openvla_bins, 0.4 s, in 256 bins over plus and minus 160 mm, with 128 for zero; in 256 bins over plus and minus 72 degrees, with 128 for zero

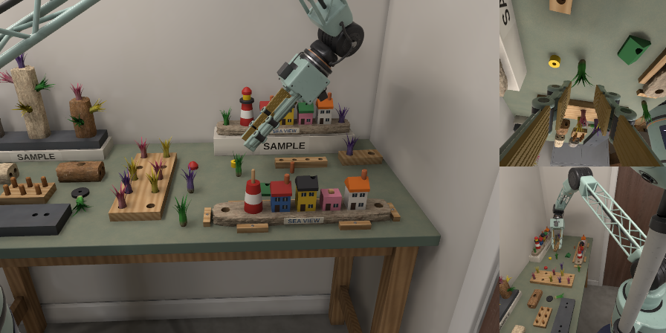R 8 -77 1075, -64 73 25, 13 42 -90, 40. Base. Camera 544, -1 -89 -46

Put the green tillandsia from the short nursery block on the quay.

116 130 127 131 137 101 58 128 128 128
